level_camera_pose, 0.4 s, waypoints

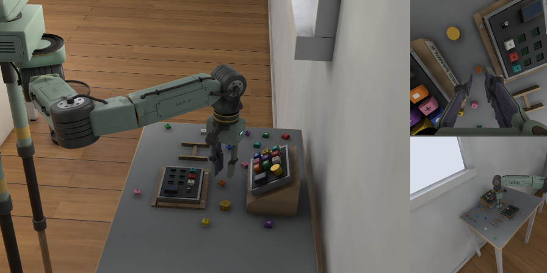R 65 841 1224, 0 100 1, -87 0 50, 26. Base. Camera 1694, 1 52 85, 100 -2 0
R516710556500600501413500550026 B500500500

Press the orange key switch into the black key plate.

R516716556500600501414500550026
